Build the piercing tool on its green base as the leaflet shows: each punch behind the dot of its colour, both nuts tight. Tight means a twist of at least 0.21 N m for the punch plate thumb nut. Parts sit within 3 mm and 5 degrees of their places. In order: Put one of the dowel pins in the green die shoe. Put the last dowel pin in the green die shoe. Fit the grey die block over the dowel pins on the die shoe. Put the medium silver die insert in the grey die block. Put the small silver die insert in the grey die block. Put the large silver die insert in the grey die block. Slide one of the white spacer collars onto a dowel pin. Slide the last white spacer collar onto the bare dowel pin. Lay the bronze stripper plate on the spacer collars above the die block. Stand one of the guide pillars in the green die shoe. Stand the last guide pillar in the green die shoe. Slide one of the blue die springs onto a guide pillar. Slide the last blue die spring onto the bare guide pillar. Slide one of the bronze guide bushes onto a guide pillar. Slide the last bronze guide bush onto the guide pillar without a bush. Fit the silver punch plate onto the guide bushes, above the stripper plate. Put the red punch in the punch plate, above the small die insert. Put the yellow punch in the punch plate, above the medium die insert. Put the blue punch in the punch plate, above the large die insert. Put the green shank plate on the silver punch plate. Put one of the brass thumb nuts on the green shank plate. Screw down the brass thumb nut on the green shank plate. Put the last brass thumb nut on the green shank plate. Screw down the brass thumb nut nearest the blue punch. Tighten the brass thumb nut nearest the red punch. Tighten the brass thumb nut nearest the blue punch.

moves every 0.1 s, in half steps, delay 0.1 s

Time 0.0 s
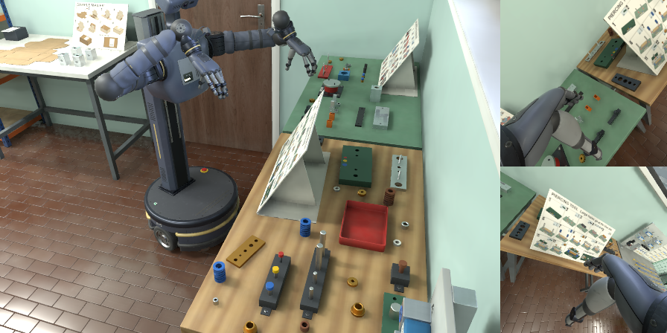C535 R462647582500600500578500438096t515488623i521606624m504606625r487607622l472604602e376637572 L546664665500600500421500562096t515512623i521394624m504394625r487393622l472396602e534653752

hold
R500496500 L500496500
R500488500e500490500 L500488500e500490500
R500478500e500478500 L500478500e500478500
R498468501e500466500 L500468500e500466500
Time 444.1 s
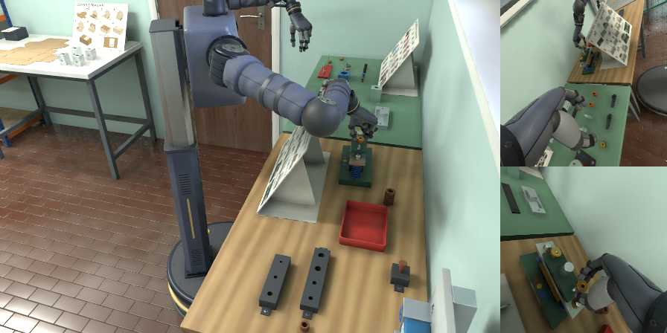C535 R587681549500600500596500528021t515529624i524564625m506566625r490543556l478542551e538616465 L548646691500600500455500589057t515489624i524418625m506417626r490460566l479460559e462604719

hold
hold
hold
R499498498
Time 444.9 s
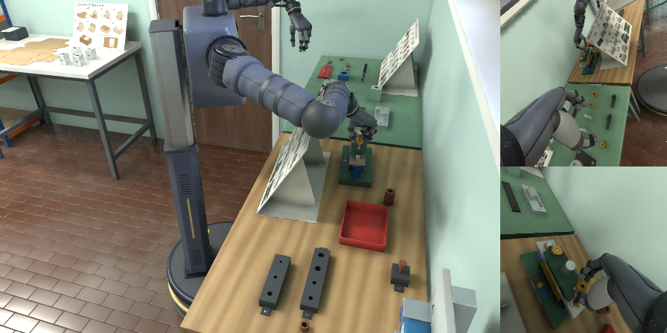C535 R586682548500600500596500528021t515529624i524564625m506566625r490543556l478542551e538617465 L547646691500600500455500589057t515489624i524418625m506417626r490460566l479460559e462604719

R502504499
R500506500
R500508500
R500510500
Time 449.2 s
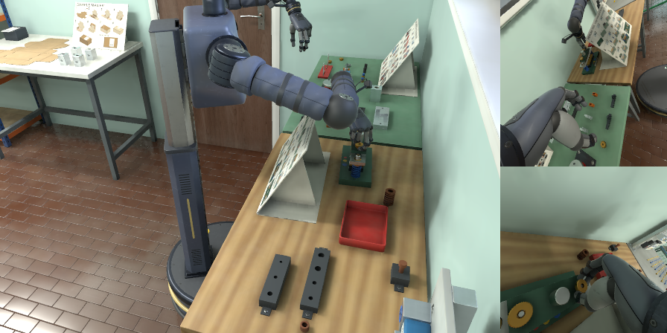C535 R587686548500600500538501408020t515528624i524563625m505563625r491541558l479540552e555627493 L547646691500600500455500589057t515489624i524418625m506417626r490460566l479460559e462604719

Rt499499500i501500500m500500501r500499501l500499501
Rt500497500i500502500m500502500
R499500498501500502500t500497500i500503500m500503500
hold
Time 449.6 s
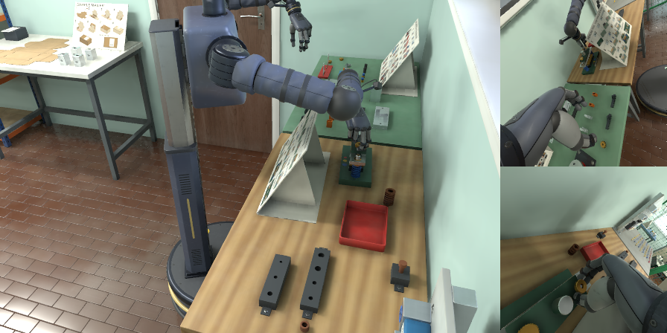C535 R587686547500600500521500402025t514525624i524565625m505564625r491540559l478540553e558623498 L547646691500600500455500589057t515489624i524418625m506417626r490460566l479460559e462604719

R500500500500492500500m500501500e501490497
R500500500500454500500e501460479
R502500499502414499500t500501500m500502500r500500503l500500503
R500500500502396499500i500501500e480460439
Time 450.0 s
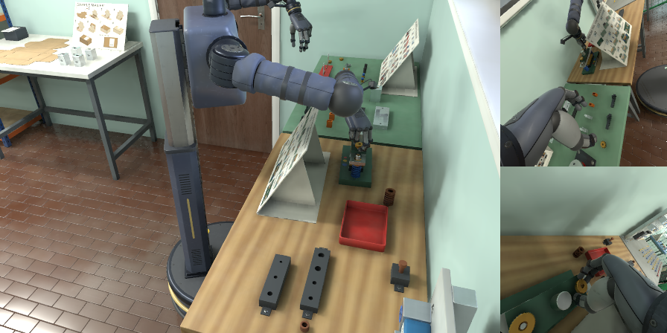C535 R587686547500600500544500410027t514524624i524566625m505566626r491540559l478540553e558619497 L548646691500600500455500589057t515489624i524418625m506417626r490460566l479460559e462604719

R498500501500392500500t500502500m501501500l500500503
R500498500500392500500r500500502l500500503
R500500500500394500500r500500502l500500502
R500498500502392499500
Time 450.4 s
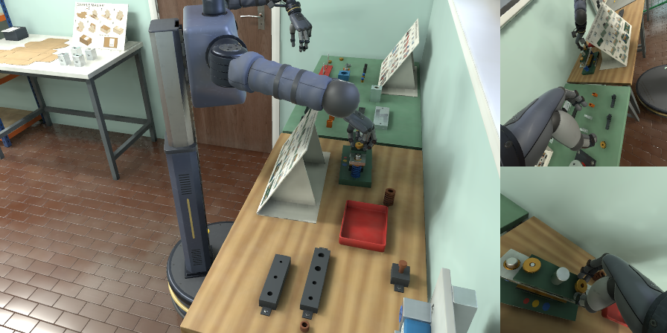C535 R587686547499600499595500470027t515525624i524567625m506568626r491540562l478539557e552612482 L547646691500600500455500589057t515489624i524418625m506417626r490460566l479460559e462604719

R500498500502400499500r500500502l501500501e448474433
R500498500502438499500
R500498500502478499500
Rr499501501l500500501
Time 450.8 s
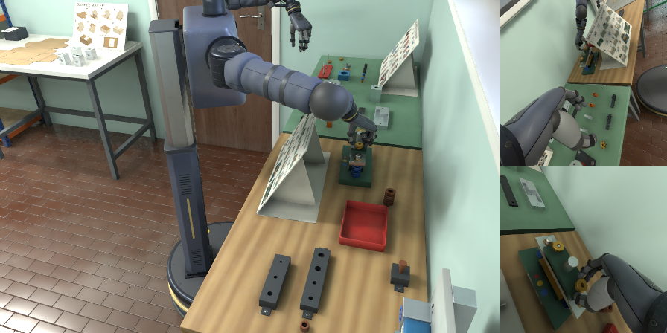C535 R587686548500600499596500528027t514526624i524567625m506568626r491540565l479539559e543607469 L547646691500600500455500589057t515489624i524418625m506417626r490460566l479460559e462604719

R503500501t501504500i500496500m500495500r499501501
Rt501505500i500495500m500494500
Rt501500500i500495500r500500501
Rt501505498i499499499m500498498
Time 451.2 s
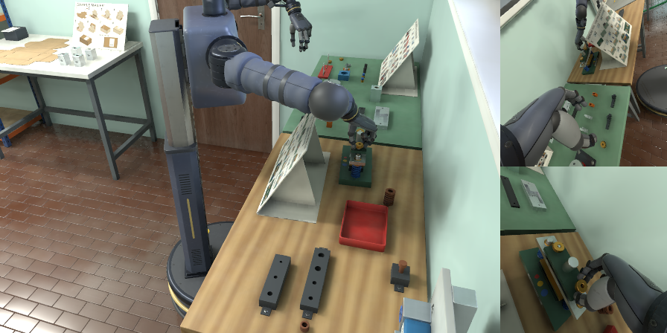C535 R587686548500600500596500528023t515527625i524564626m507565626r490540566l479539559e542607468 L547646691500600500455500589057t515489624i524418625m506417626r490460566l479460559e462604719

Rt501512497i499497498m500496497r500500498l500500498
Rt501519495i498494498m499494497r500500497l501500497
R500500500500508500500t501517495
R500500500500546500500t501517495i499493498m500492497r500500497l501501497
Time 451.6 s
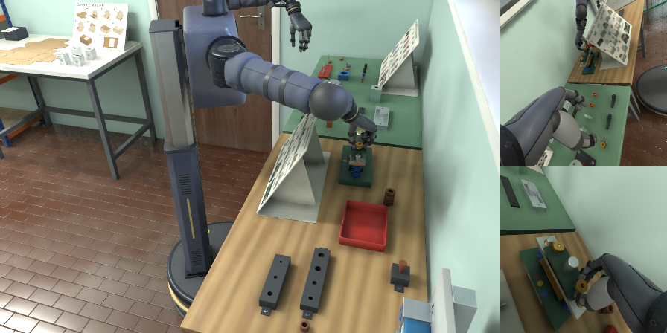C535 R587686548500600500596500528021t515528624i524564625m506564625r490540564l479539558e542607469 L547646691500600500455500589057t515489624i524418625m506417626r490460566l479460559e462604719

R502500499500586500500m500492497r500500497e543522553
R502500499500604500500i499492498l500500498
R502500499500608500500r500500497l500500498e550530582
R501500497498608501500
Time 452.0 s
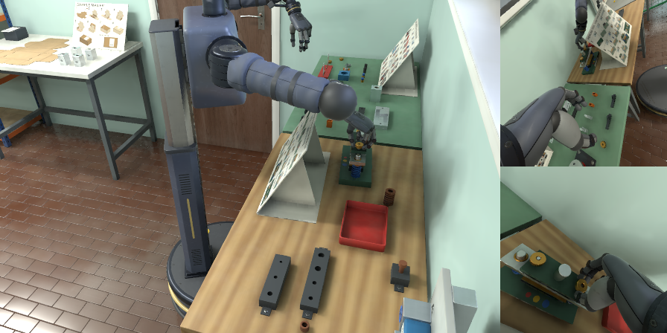C535 R587686548500600501594501465020t514529624i524563625m506564625r490540561l479540555e550612478 L547646691500600500455500589057t515489624i524418625m506417626r490460566l479460559e462604719

R501500497498608501500r500501497l500501498e536532577
R499500496498608501500e531520574
R499500496498602501500t502512497i499495498m500495498l500500499e528490567
R499500498498564501500t500504499i500498499m500498499r500500501
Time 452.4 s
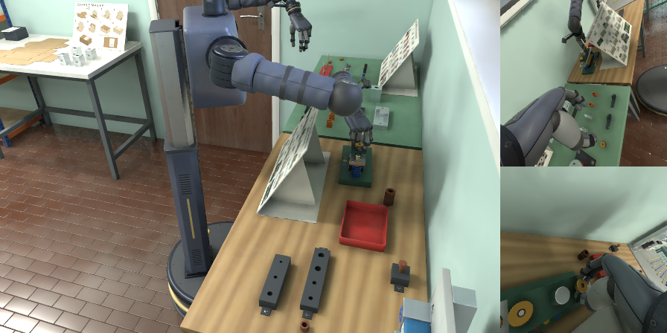C535 R587686548500600501539500408020t514529624i524563625m506563625r490541558l478541552e558618494 L547646691500600500455500589057t515489624i524418625m506417626r490460566l479460559e462604719

R499498498498522501500t500499500i500501500m500501500r500499501l500499501
Rt500498500i500502500m500502500
Ri500503500m500502500
Ri500502500m500502500
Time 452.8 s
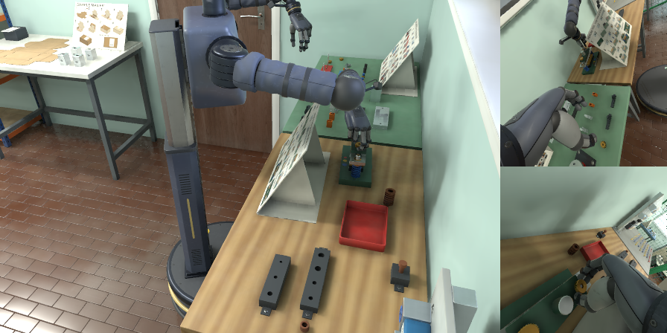C535 R587686547500600500521500402025t514525624i524565625m506565625r490540559l478540553e560616500 L547646691500600500455500589057t515489624i524418625m506417626r490460566l479460559e462604719

R500500500500492500500
R500500500500454500500e496480482
R502500499500414500500
R499500498500396500500e481462441
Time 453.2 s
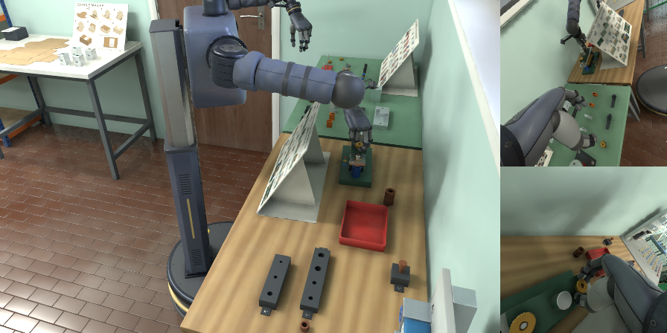C535 R587686548500600499544499410026t514525624i524566625m506566625r490540559l478540553e559615498 L548646691500600500455500589057t515489624i524418625m506417626r490460566l479460559e462604719

R499500498503392501500
R500498500503392501500e462464422
R500500500500392500500
R501500502500392500500e448476420
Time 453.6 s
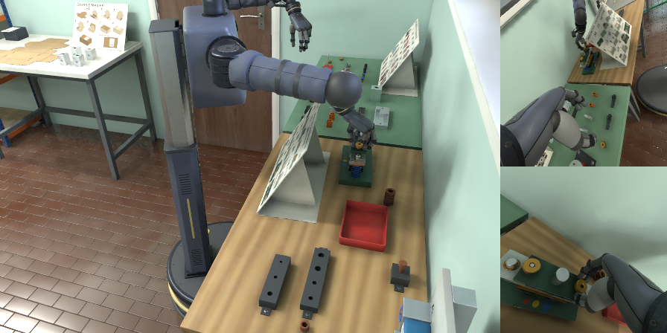C535 R587686548499600500595500470026t514525624i524566625m506566625r490540559l478540553e553607484 L547646691500600500455500589057t515489624i524418625m506417626r490460566l479460559e462604719

R498498501502400499500
R500498500504438499500e468482460 Le500500500
R500498500502478499500i500501500m500501500r500500502l501500501
Rt501500500r500500503l500500503
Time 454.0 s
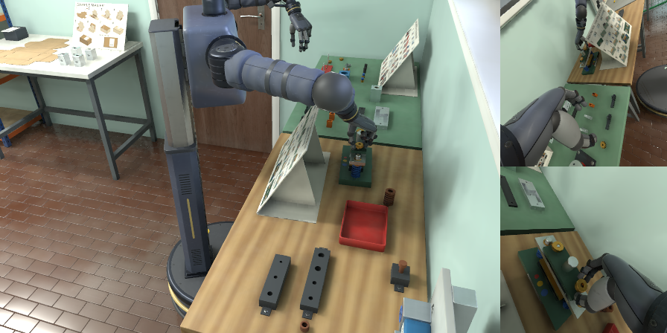C535 R587686548500600500596500527026t514526624i524566625m506567625r490540559l478540553e544602471 L547646690500600500455500589057t515489624i524418625m506417626r490460566l479460559e462604719

Rt501504500i500497500m500497500r500500507l501499506
Rt501505500m500496500
Rt501500500i500496500m500496500
Rt501503500i499500500m500499500
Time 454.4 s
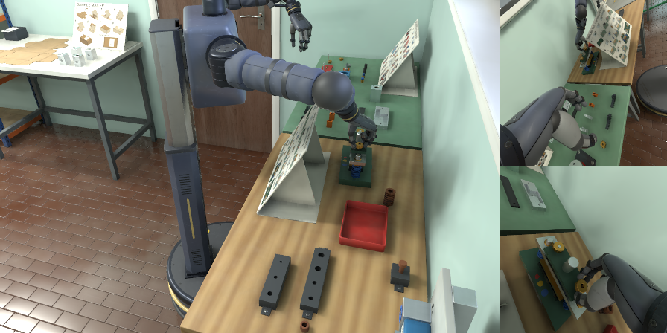C535 R587686548500600500596500527023t514527624i524564625m506565625r490540565l479539559e544602471 L547646691500600500455500589057t515489624i524418625m506417626r490460566l479460559e462604719

Rt501509498i499497499m500497498r500501499l500501499
R500502500t501516495i499494498m500494497r500500497l500500497
R500502500500506500500t501517495i499493498m500493497
R502500499500544500500t501517495i499493498m500493498r500500497l501500497
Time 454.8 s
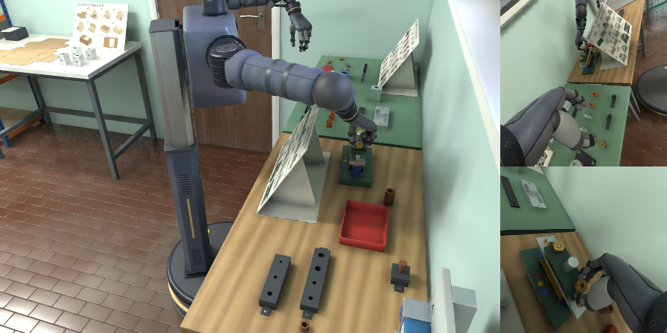C535 R587686548500600500596500527020t515529624i524564625m506564624r490540564l479539558e544602471 L547646691500600500455500589057t515489624i524418625m506417626r490460566l479460559e462604719

R502500499500586500500r500500497e540524552
R502500499500606500500r500500497l501501498
R501500497499608498500r500500497l500500498e549524579
R501500497497608499500
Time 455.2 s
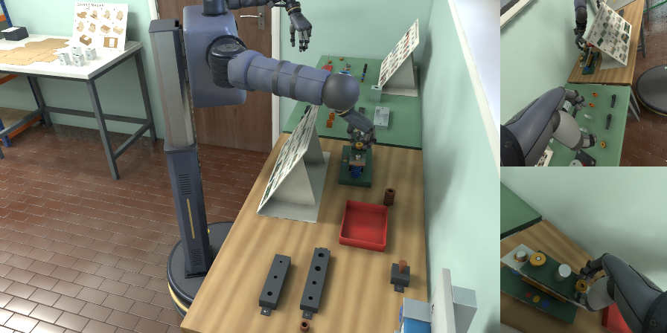C535 R587686548500600501597501474020t514529624i524563625m506564625r490540561l479539555e551607480 L547646691500600500455500589057t515489624i524418625m506417626r490460566l479460559e461604719

R501500497498608501500r500501497l500500498e535530575
R501500497499608503500
R499500496498600501500t502512497i499495499m500495498e519522557
R499500496498562501500t501504499i500498499m500498499r500500501l500500501
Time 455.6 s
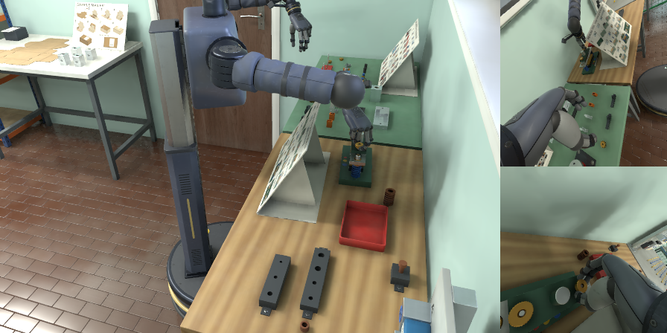C535 R587686548500600500539500408020t514529624i524563625m506564625r491541557l479540552e559613496 L547646691500600500455500589057t515489624i524418625m506417626r490460566l479460559e462605719

R499500496500522500500t500499500i500501500m500501500
Rt500498500i500503500m500502500r500499501
R499500498m500502500
hold
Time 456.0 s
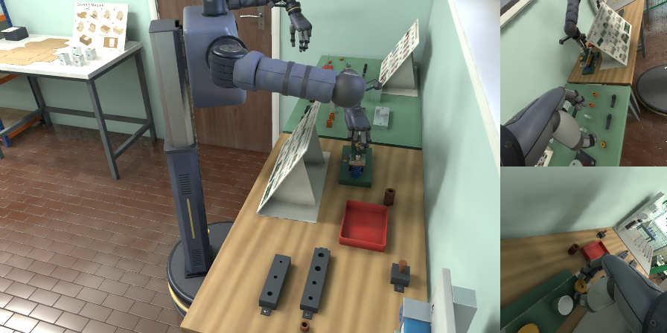C535 R587686547500600500521500402025t514525624i524565625m507565625r491540559l479540553e560615500 L547646691500600500455500589057t515489624i524418625m506417626r490460566l479460559e462604719

R500500500500492500500m500501500
R500500500500454500500
R502500499500414500500e489468459
R502498499500396500500
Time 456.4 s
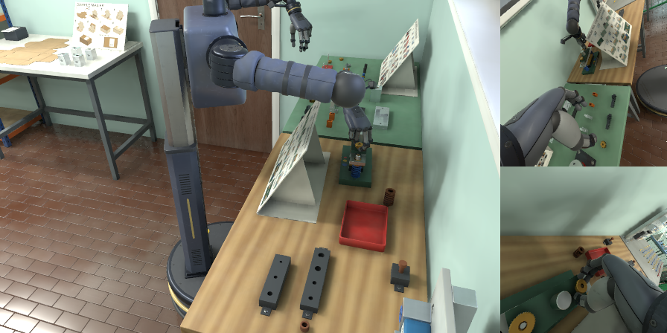C535 R587686548500600500544500410026t514525624i524566625m507567625r491540559l479540553e559614498 L548646691500600500455500589057t515489624i524418625m506417626r490460566l479460559e462604719

R499500498500394500500t500502499e472466435
R500500500500392500500 Le500502500
R501500502500392500500e455472420
R500500500501392502500
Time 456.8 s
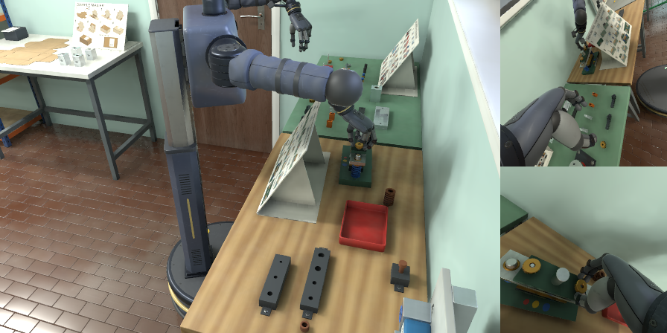C535 R587687548500600499595500470026t514526624i524566625m507567625r491540559l479540554e554606484 L547646691500600500455500589057t515489624i524418625m506417626r490460566l479460559e462603719

R500496500502398499500t499501500e448472431
R500496500504436499500
R500498500502478499500
hold
